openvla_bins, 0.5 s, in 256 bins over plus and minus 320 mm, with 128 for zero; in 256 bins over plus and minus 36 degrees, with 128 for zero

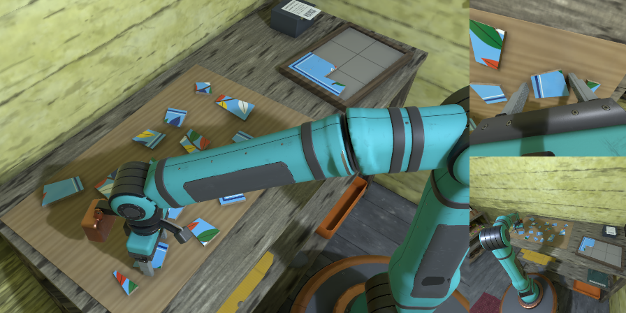R -171 205 918, 0 65 76, -20 75 -64, 79. Camera 856, 0 -65 -76

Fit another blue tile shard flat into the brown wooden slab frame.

128 128 128 128 127 128 140
